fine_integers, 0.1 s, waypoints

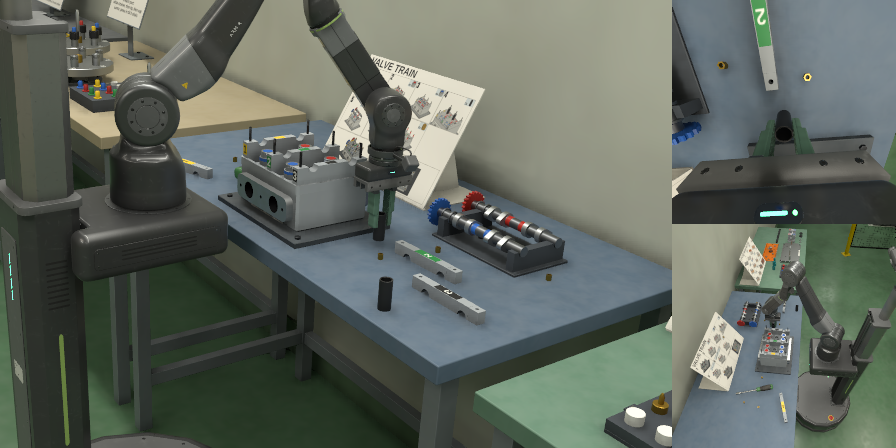R 448 -241 54, 0 0 -100, -100 2 0, 23. Base. Camera -646 -1530 695, 57 74 -36, 81 -59 5
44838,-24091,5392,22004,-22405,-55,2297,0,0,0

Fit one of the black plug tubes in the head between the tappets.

44634,-23227,11527,21963,-22382,69,0,11,20,-2
